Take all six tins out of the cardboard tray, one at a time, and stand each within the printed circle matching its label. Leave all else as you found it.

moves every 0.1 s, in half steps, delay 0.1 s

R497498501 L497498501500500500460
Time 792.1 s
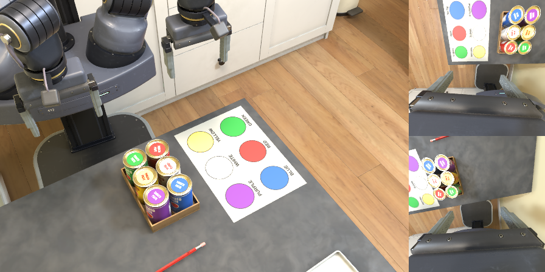C552 R435661386500600500409500459110e370586427 L496662425500600500409500459110e480585500

R496498501 L496502486500494500500
R491498497 L492508463500484500500
R485500495 L488518438500474500500
R481500493 L484522420500466500500
R477498492 L482526411498462499500
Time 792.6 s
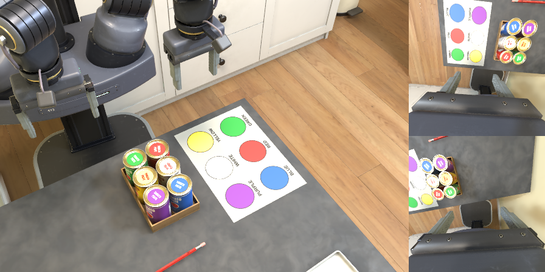C552 R433661385500600500409500459110e369586427 L495665416500600500415500447070e482586492

R472498490 L482528411498460499500
R468498489 L482532411500460500500
R466500488 L482532413500462500500
R465500486 L483536416498462499500
R461498484 L483540416498460499500
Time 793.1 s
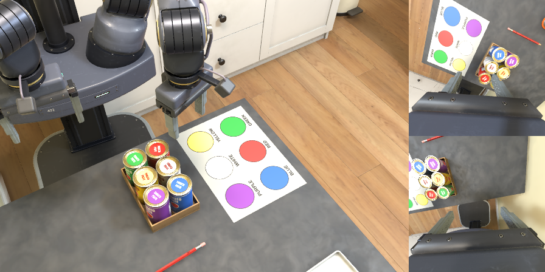C552 R425661382500600500409500459110e364586428 L491673392500600501439500420070e482592469

R464498487 L487548421498462499500
R468498489 L487556428498462499500
R472498490 L491554448498468499500
R474498491 L494548470498474499500
R479500495 L498530489498484499500
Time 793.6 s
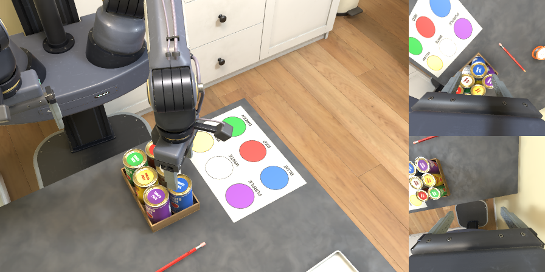C552 R417661378500600500409500459110e359585428 L487686374500600501468500405070e479602448

R480498495 L499514497
R485498495
R489498496
L499498502
R497500501
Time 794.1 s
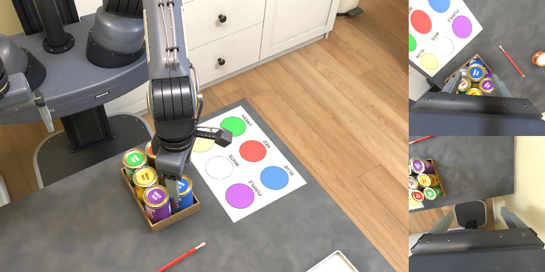C552 R413661377500600500409500459110e357585429 L487689372500600500473500404070e478604446

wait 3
R499498502
hold
R499496504 L499498504
hold
hold
L499498502
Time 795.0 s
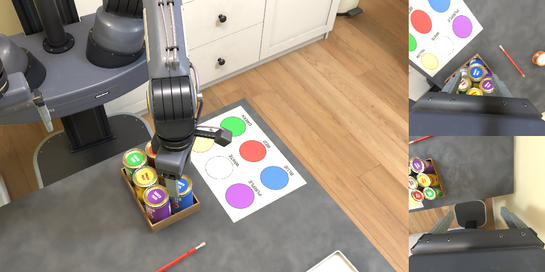C552 R413661377500600500409500459110e357585429 L487689373500600500473500404070e478604446

hold
L499502502
L499520502
L501540503
L501554503
L501558504
L499552502
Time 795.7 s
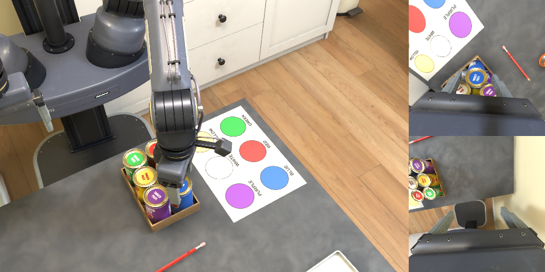C552 R413661377500600500409500459110e357585429 L487698373500600500473500404070e479606444

L499540502
L499520502
hold
hold
L499498502500500500470
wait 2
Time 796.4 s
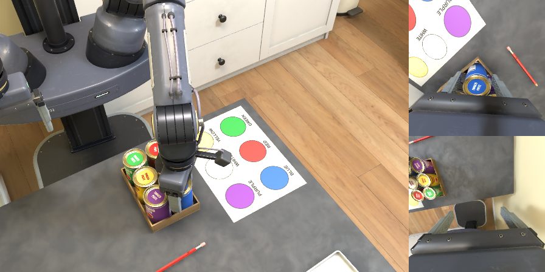C552 R413661377500600500409500459110e357585429 L487705373500600500473500404070e480609442

hold
hold
hold
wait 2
L499474502
L499448502
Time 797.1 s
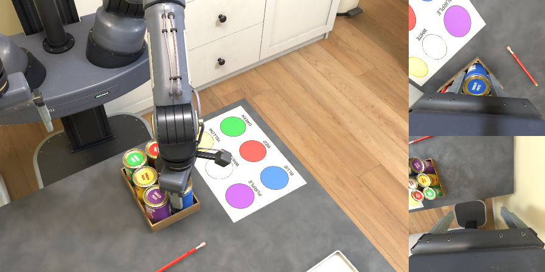C552 R413661377500600500409500459110e357585429 L487705373500600500473500404052e480609442

L504420501
L515406505
L549428517
L581462529
L602486536
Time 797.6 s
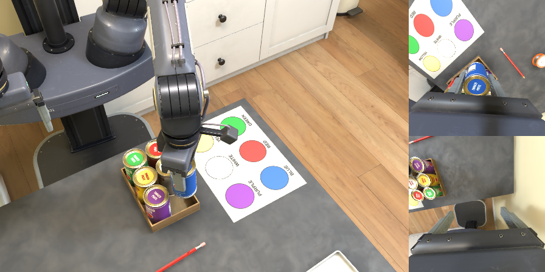C552 R413661377500600500409500459110e357585429 L492688374500600500473500404052e480603448

L602492536
L604498536
L604500535
L604506536
L598516534
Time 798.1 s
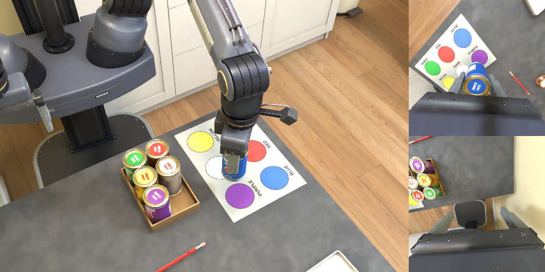C552 R413661377500600500409500459110e357585429 L519686383500600500473500404052e490605453

L589532531
L574544526
L547546517
L522536510
L505520504
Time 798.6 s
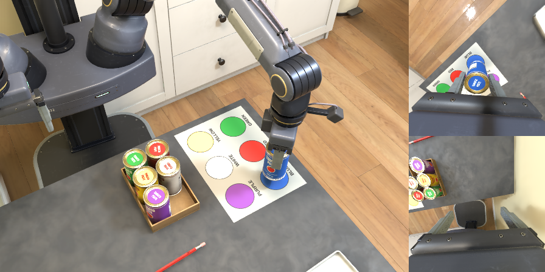C552 R413661377500600500409500459110e357585429 L540695390499600500473500404052e500613453

L499508502
hold
hold
L499496502
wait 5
L496496501
hold
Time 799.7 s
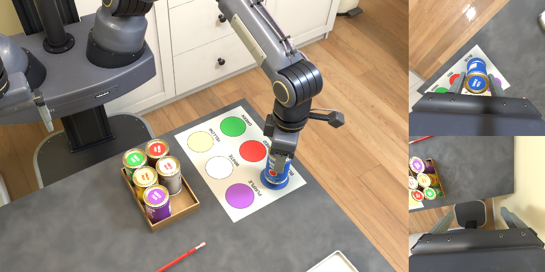C552 R413661377500600500409500459110e357585429 L541699390500600500473500404052e501614453

hold
hold
L499510502
L497520503
L497522503
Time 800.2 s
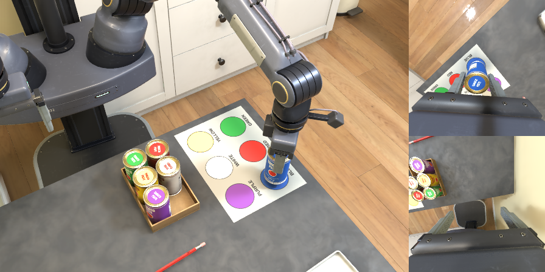C552 R413661377500600500409500459110e357585429 L541699390500600500473500404052e501614452

L497516503500500500518
hold
hold
L499500502
hold
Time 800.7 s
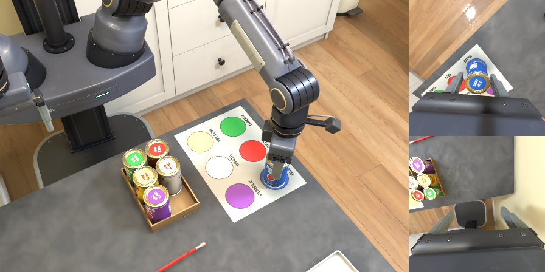C552 R413661377500600500409500459110e357585429 L541703391500600500473500404069e501615452

hold
hold
hold
L497474501
L497446501e497486514
L493418502
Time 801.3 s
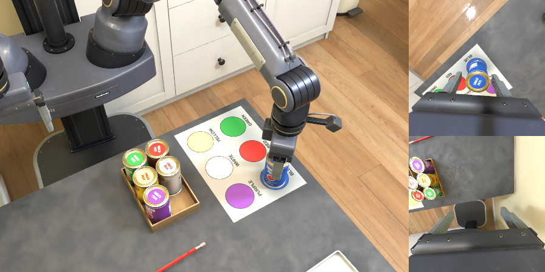C552 R413661377500600500409500459110e357585429 L541700390500600500473500404070e501615452

L486410504500502500500
L467430503500512500500
L447460507500524500500
L440484509500532500500
L442492507500536500500
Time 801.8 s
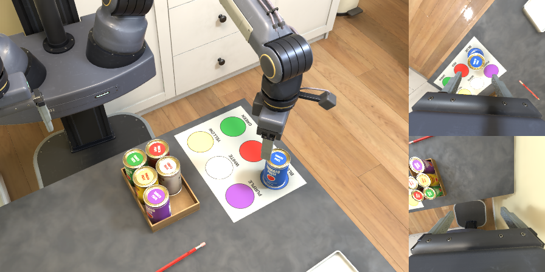C552 R413661377500600500409500459110e357585429 L533684391500600500462500408070e497607458

L445496506500538500500
L445498506500538500500
L444498508500538500500
L444498508500538500500
L442498507500538500500
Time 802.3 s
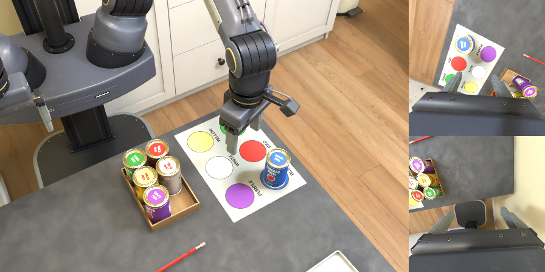C552 R413661377500600500409500459110e357585429 L519684393500600500433500426070e493601463

L445498506500538500500
L444500508500538500500
L444498508500538500500
L447498507500538500500
L447498507500538500500
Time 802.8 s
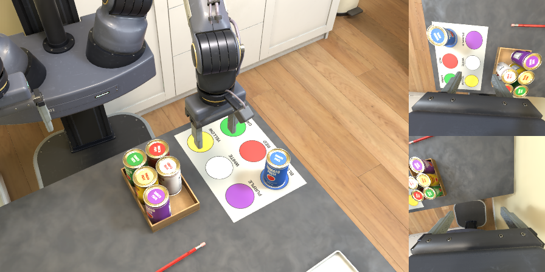C552 R413661377500600500409500459110e357585429 L504684394500600499411500454070e490597466

L445500506502536501500
L444502508502536501500
L444502508500538500500
L444502508498540499500
L447504507500538500500
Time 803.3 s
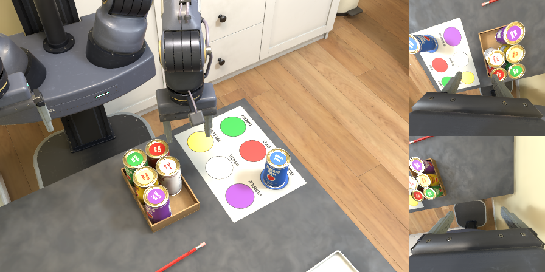C552 R413661377500600500409500459110e357585429 L490684396500600500401500486070e487595468

L445506506500538500500
L447508507500536500500
L449512507500536500500
L458518506500530500500
L471520505500522500500
